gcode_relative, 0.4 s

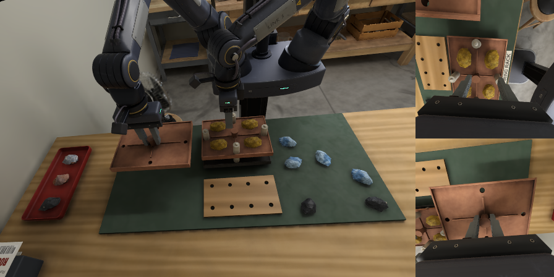R 498 -404 172, 0 0 -100, 0 -100 0, 23. L 403 -179 146, 0 0 -100, -100 3 0, 60. Base. Camera 875 -195 615, -64 -8 -77, 0 99 -11

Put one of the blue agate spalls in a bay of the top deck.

T1 G91 G1 X-25.9 Y87.4 Z6.3 A0.0 B0.0 C0.0 S0.3
T2 G91 G1 X38.5 Y88.6 Z4.5 A-0.2 B0.0 C-12.0 S59.9
